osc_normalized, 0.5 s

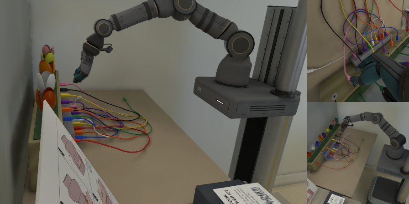R 666 -140 131, 48 -57 -67, 15 80 -58, 10, tips 12 24 105, 13 56 105, 5 37 62. Base. Camera 740 908 413, -34 -88 -33, -94 33 10

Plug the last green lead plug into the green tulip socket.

[-0.168, -0.052, 0.045, 0.369, 0.238, -0.684, 0.76, 0.000, 0.000, 0.000, 0.000, 0.000, 0.000, 0.000, 0.000, 0.000, 0.000, 0.000, 0.000]
